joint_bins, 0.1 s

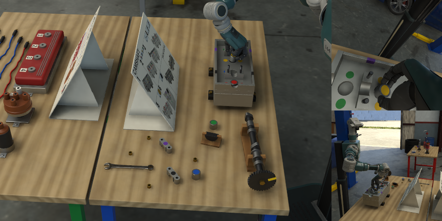R joints 51 85 -66 113 105 -96 -111, 299 -360 132, 1 -20 -98, -77 62 -14, 23, tips 15 27 124, 23 65 126, 6 65 125, -11 43 56, -22 42 51. Torso joints 754. Base. Camera 1044 1259 1308, -21 -74 -64, -96 27 0

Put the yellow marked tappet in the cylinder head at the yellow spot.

128 128 128 128 128 129 129 20 128 128 128 128 128 128 128 128 128 128 128 128 128 128 128 128 128 128 128
